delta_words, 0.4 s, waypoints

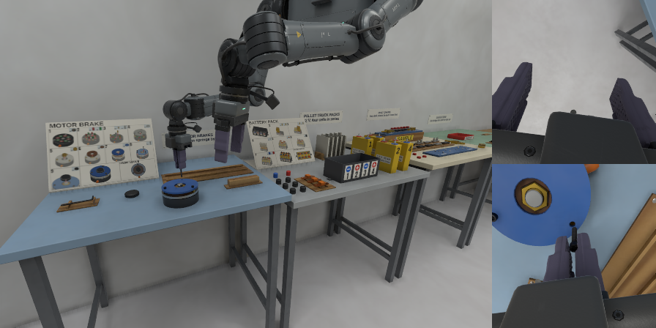R -253 277 849, 0 100 0, -82 0 57, 9. L -41 143 545, -11 99 5, 33 -1 94, 82. Base. Camera 1238, 0 31 95, 100 0 0

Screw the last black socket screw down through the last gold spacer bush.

R right 1 down 10 near 2 close 4 B500500500
